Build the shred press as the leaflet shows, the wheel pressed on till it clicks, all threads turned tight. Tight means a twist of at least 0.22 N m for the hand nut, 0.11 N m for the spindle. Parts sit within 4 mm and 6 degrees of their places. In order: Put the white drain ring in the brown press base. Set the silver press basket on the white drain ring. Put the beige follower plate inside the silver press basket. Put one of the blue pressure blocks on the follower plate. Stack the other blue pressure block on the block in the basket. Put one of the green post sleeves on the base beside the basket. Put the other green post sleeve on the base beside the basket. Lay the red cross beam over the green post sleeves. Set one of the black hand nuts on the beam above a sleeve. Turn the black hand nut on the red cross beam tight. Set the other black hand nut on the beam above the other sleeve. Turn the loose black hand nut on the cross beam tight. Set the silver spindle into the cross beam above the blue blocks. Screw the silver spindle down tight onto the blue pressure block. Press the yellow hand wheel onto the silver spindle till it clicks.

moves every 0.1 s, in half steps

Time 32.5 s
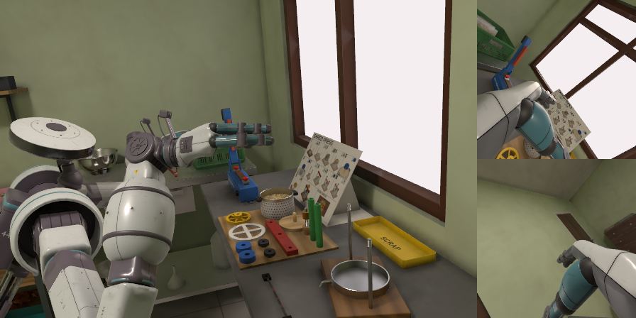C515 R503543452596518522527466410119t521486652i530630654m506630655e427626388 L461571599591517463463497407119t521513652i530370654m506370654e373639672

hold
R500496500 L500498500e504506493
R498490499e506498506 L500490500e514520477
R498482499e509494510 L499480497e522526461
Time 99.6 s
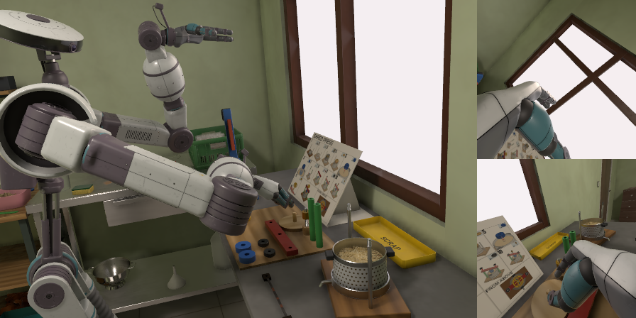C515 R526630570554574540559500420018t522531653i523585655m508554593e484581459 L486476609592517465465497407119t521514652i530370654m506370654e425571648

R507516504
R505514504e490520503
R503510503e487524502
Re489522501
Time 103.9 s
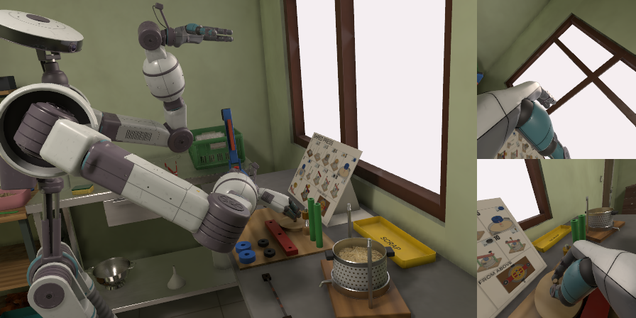C515 R534644574554574540559500420000t521544652i527570655m508554584e478594463 L486476609592517465465497407119t521514652i530370654m506370654e425571648

R500488500m500500496
R500466500
R500438500500502500500t504520493m500501497e513478498
R500414500e518468502
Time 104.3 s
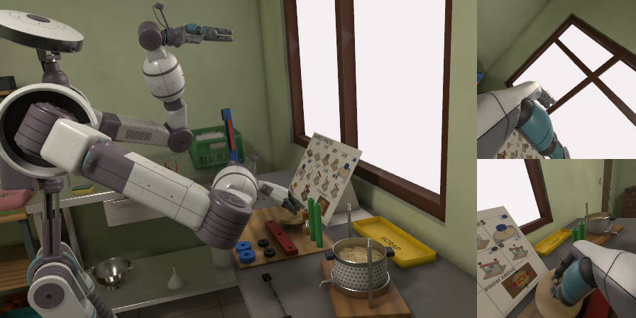C515 R534637574554574540559500419000t520544652i527570655m508554580e479591463 L486476609592517465465497407119t521514652i530370654m506370654e425571648

R499400504500504500500e523464508
R498394506500506500500t506520493m500501499e525462515
R499392508499506502500e524462523
R501390511499508502500e524460529
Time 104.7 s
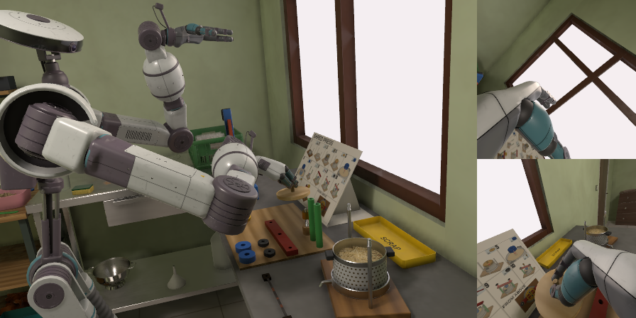C515 R534612575555575537556500417000t521544652i527570655m508556579e484583465 L486476609592516465465497407119t521514652i530370654m506370654e425572648

R499400515499508502500e522462535
R498418518500506500500e520464534
R500440513500504500500e519458524
R500468500498504499500e517458506
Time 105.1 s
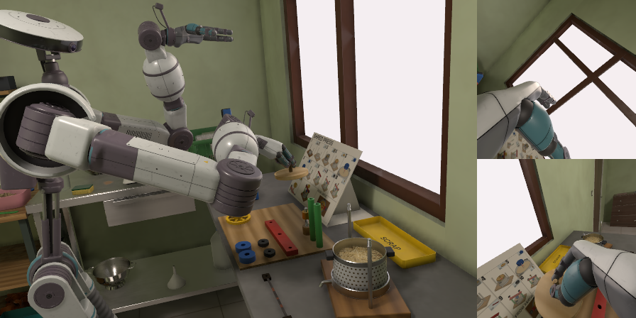C515 R534597578556575535553501415000t521544652i527570655m508556579e488575471 L486476609592516465465497407119t521514652i530370654m506370654e425571648

R501488477e512466483
R502498450499504502500e507472456
R503496423501506503500t506521493e502470431
R503488404502508501500e497464415
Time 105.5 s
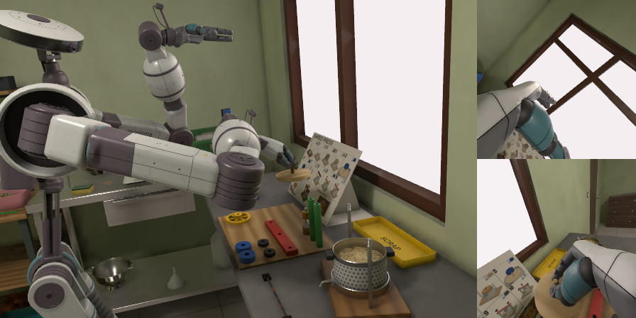C515 R535595565557575533549501413000t521543652i527570655m508556579e490568463 L486476609592516464464497407119t521514652i530370654m506370654e425571648

R506486394500510500500e491464408
R507484393499510502500e485472408
R509484393499510502500e480478409
R511484394499510502500t507521493e475480411
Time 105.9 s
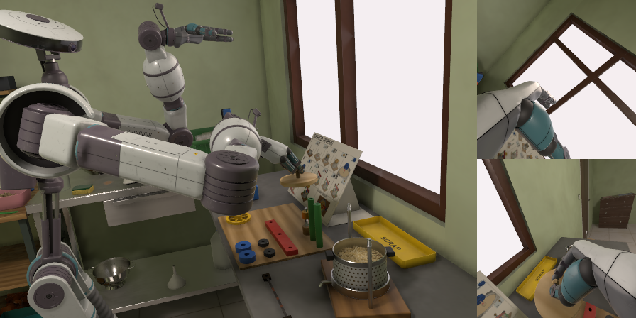C515 R536592542559575529543501410000t522544652i527570655m508556579e487562442 L486476609592517464464497407119t521514652i530370654m506370654e425572648

R515482395499510502500e470478414
R516480396498510499500e468476415
R517486394498510499500e465476416
R519486394500510500500e461476417
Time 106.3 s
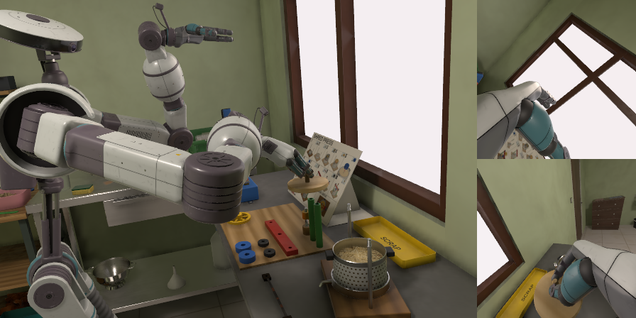C515 R540588519561575524536501407000t523543653i527570655m508556579e480557424 L486476609592517464464497407119t521514652i530370654m506370654e425572648

R525484396500510500500e457474420
R528486398500510500500e456472426
R534492400500508500500e456474430
R540496402500508500500e456474437
